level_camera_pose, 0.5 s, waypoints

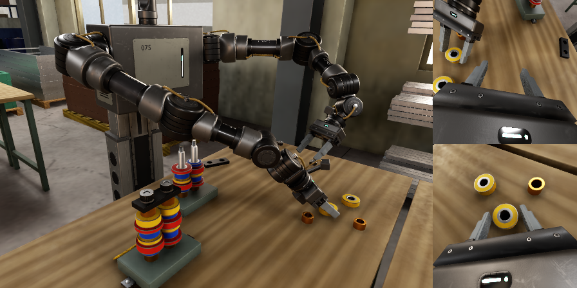R 344 498 756, 74 67 8, 12 0 -99, 62. L 319 400 925, -66 67 -35, -46 0 89, 70. Base. Camera 518, 1 37 93, 100 -2 0
R586624439574567508512500401062 L580600481434567465454500589070 B500500500

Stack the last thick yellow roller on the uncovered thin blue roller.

R586624439574567508512499401041
